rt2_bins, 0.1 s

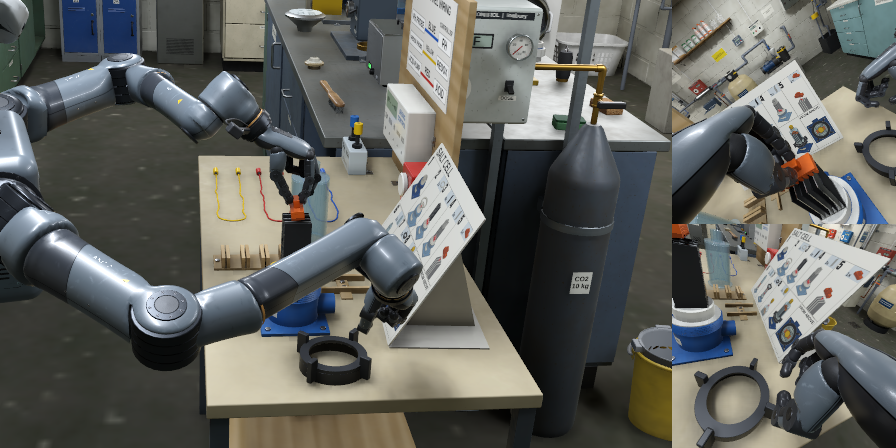R 640 -275 962, -21 30 -93, 82 57 0, 7, tips 17 30 107, 25 62 109, 6 44 75, -13 40 67. L 586 -31 1107, 12 -10 -99, -97 21 -14, 8, tips 17 -32 123, 24 -56 125, 6 -57 124, -13 -42 57. Camera 24 -1535 1744, 36 84 -39, 93 -37 6

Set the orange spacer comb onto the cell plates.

0 128 128 128 128 128 128 237 128 128 128 128 128 128 128 128 128 128 128 128 128 128 126 128 128 128 255 128 128 128 128 128 128 128 128 128 128 128 128
